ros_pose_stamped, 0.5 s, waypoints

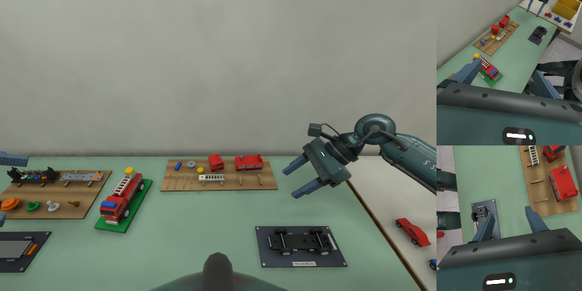R 416 -198 131, -1 60 -80, 100 3 0, 66. L 290 335 278, 38 -73 -57, -90 -42 -6, 110. Base. Head 0 40. Camera 114 0 510, 77 0 -64, 0 -100 0
right_pose: {position: {x: 0.4160, y: -0.1978, z: 0.1309}, orientation: {x: -0.662, y: -0.681, z: -0.221, w: 0.223}}
right_gripper: {position: 0.0656}
left_pose: {position: {x: 0.2898, y: 0.3349, z: 0.2781}, orientation: {x: 0.740, y: -0.486, z: 0.407, w: 0.227}}
left_gripper: {position: 0.1100}
base: {forward: 0.0000, left: 0.0000, turn_left: 0.000}
head: {pan: -0.002, tilt: 0.697}

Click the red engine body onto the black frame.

right_pose: {position: {x: 0.5790, y: -0.1006, z: 0.1384}, orientation: {x: -0.645, y: -0.701, z: -0.206, w: 0.222}}
left_pose: {position: {x: 0.2897, y: 0.3349, z: 0.2781}, orientation: {x: 0.739, y: -0.486, z: 0.407, w: 0.227}}
base: {forward: -0.0002, left: -0.0001, turn_left: 0.000}
head: {pan: 0.001, tilt: 0.697}
